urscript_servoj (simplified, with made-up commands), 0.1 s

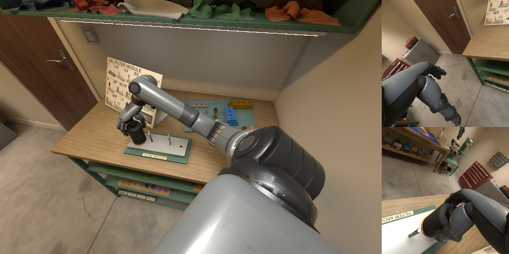R joints 28 35 -10 96 69 -88 -43, 591 -212 121, 0 0 -100, 34 94 0, 63, tips 16 7 123, 27 87 125, 6 86 125, -13 41 66. L joints 20 47 -7 128 39 -97 36, 542 272 254, 0 0 -100, -100 0 0, 96, tips 17 13 122, 29 -106 123, 6 -107 125, -18 -107 121. Torso joints 731. Base. Head -48 48. Camera 104 -59 624, 45 -50 -74, -74 -67 0
right: servoj([0.4866, 0.6090, -0.1812, 1.6719, 1.2023, -1.5308, -0.7502])
right: rq_move(87)
right: set_thumb([0.016, 0.007, 0.123])
right: set_index([0.027, 0.087, 0.125])
right: set_middle([0.006, 0.086, 0.125])
right: set_ring([-0.013, 0.041, 0.066])
left: servoj([0.3474, 0.8260, -0.1164, 2.2372, 0.6844, -1.6918, 0.6322])
left: rq_move(0)
left: set_thumb([0.017, 0.013, 0.122])
left: set_index([0.029, -0.106, 0.123])
left: set_middle([0.006, -0.107, 0.125])
left: set_ring([-0.018, -0.107, 0.121])
set_torso([0.731])
set_base([0.000, 0.000, 0.0000])
set_head([-0.8386, 0.8386])

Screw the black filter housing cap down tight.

right: servoj([0.4798, 0.6067, -0.1807, 1.6815, 1.1870, -1.5210, -0.7246])
right: rq_move(97)
right: set_thumb([0.017, 0.006, 0.123])
right: set_index([0.027, 0.082, 0.125])
right: set_middle([0.006, 0.083, 0.125])
set_base([0.000, 0.000, -0.0001])
